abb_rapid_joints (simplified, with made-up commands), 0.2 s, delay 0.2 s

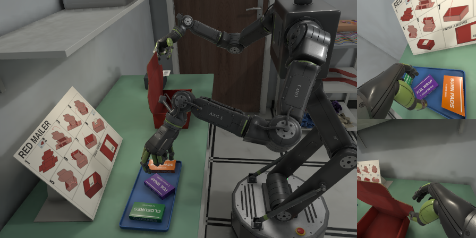R joints 43 33 -16 86 68 -70 31, 605 -192 1042, 0 71 -71, 100 0 1, 32, tips 15 23 124, 24 70 126, 6 70 125, -10 40 66, -21 39 59. L joints 25 50 -15 97 25 -85 54, 511 458 918, 0 -1 -100, -75 -67 1, 71, tips 15 -4 125, 24 -89 125, 7 -90 126, -10 -40 66, -22 -39 59. Torso joints 463. Base. Camera 308 1133 1517, 16 -83 -53, -99 -13 -8
T_ROB_R: MoveAbsJ [43.2,32.7,-16.1,85.5,67.6,-69.9,30.8], v10, fine, tool0;
T_ROB_R: g_MoveTo 32.0;
T_ROB_R: Set_thumb [15.0,23.2,124.4];
T_ROB_R: Set_index [24.0,70.0,125.6];
T_ROB_R: Set_middle [6.3,70.5,125.5];
T_ROB_R: Set_ring [-10.0,40.1,66.5];
T_ROB_R: Set_little [-20.9,38.9,59.4];
T_ROB_L: MoveAbsJ [24.7,50.2,-14.7,96.7,25.0,-85.5,53.8], v10, fine, tool0;
T_ROB_L: g_MoveTo 70.7;
T_ROB_L: Set_thumb [15.1,-3.9,124.6];
T_ROB_L: Set_index [24.0,-89.3,125.2];
T_ROB_L: Set_middle [6.5,-90.0,125.6];
T_ROB_L: Set_ring [-9.9,-40.4,66.4];
T_ROB_L: Set_little [-21.6,-39.1,59.1];
Set_torso [462.6];
Set_base [0.0,0.0,0.0];

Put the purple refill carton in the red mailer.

T_ROB_R: MoveAbsJ [43.1,32.8,-16.0,85.6,67.6,-70.0,30.8], v10, fine, tool0;
T_ROB_R: Set_thumb [14.6,23.7,124.7];
T_ROB_R: Set_index [24.1,69.8,125.8];
T_ROB_R: Set_middle [6.3,70.5,125.7];
T_ROB_R: Set_ring [-10.1,40.1,66.6];
T_ROB_R: Set_little [-20.6,38.9,59.2];
T_ROB_L: MoveAbsJ [28.0,47.5,-15.6,92.1,19.8,-89.3,59.6], v100, fine, tool0;
T_ROB_L: Set_thumb [15.1,-4.0,124.6];
T_ROB_L: Set_index [24.0,-89.5,125.2];
T_ROB_L: Set_middle [6.6,-90.2,125.6];
T_ROB_L: Set_ring [-10.0,-40.4,66.2];
T_ROB_L: Set_little [-20.7,-39.4,58.7];
